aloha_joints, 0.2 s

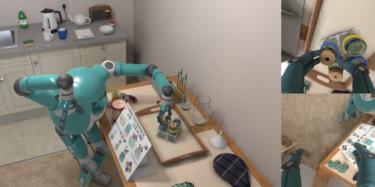R joints 50 146 -12 93 -36 108 96, 282 -428 505, 0 0 -100, 0 100 0, 126, tips 0 -75 146, 12 74 147, -12 74 147. L joints 87 58 -57 91 -92 86 118, 554 172 143, 4 -17 -98, 39 91 -14, 35, tips 0 26 145, 12 -25 146, -12 -26 147. Torso joints 430. Base. Camera 1044 -1218 1454, -35 72 -59, 89 46 2
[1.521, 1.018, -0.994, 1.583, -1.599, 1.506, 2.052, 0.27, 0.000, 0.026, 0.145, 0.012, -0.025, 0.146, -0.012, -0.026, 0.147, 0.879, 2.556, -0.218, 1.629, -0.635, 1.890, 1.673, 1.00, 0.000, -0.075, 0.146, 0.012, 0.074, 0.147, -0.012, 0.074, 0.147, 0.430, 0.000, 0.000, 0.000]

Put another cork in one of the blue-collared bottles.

[1.522, 1.017, -0.993, 1.580, -1.595, 1.507, 2.050, 0.31, 0.000, 0.029, 0.145, 0.012, -0.028, 0.146, -0.012, -0.029, 0.147, 0.878, 2.556, -0.217, 1.628, -0.634, 1.890, 1.673, 1.00, 0.000, -0.075, 0.146, 0.012, 0.074, 0.147, -0.012, 0.074, 0.147, 0.430, 0.000, 0.000, 0.000]
